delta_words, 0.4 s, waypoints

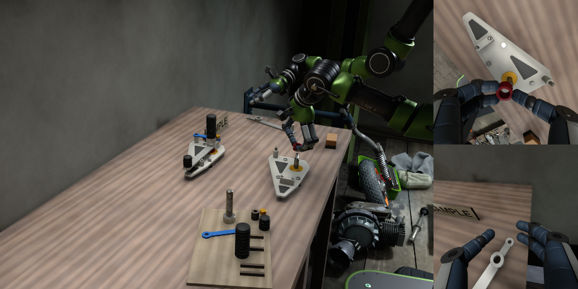R 146 515 1571, -81 58 9, 12 1 99, 36, tips 0 -27 145, 12 26 146, -12 26 146. L 235 501 1086, 0 100 -1, -47 1 88, 16, tips 0 17 129, 12 -18 131, -12 -16 131. Base. Camera 596, 0 41 91, 100 0 0

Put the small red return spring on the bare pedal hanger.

R right 0 close 1t500501500i500500500m500500500 L right 6 down 11 away 16 cw 2 close 15t500494498i500505498m500505498 B500500500
